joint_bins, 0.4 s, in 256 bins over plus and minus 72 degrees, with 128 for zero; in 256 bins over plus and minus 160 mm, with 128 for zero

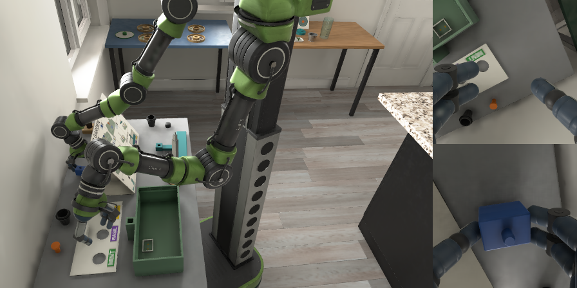R joints 22 23 44 7 -96 13, 502 -387 824, 14 -11 -98, 79 -59 17, 39, tips 0 -29 145, 12 28 147, -12 28 147. L joints -5 11 113 -22 -89 -151, 559 219 1131, 0 0 -100, 87 50 0, 48, tips 0 33 145, 12 -32 147, -12 -32 147. Torso joints 816. Base. Camera 613 828 1916, -44 -63 -64, -85 53 6

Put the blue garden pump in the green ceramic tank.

104 123 147 116 122 116 50 128 128 128 128 128 128 128 128 128 128 128 128 128 128 128 98 128 128 128 128 128 128 128 128 128 128 128 128 128
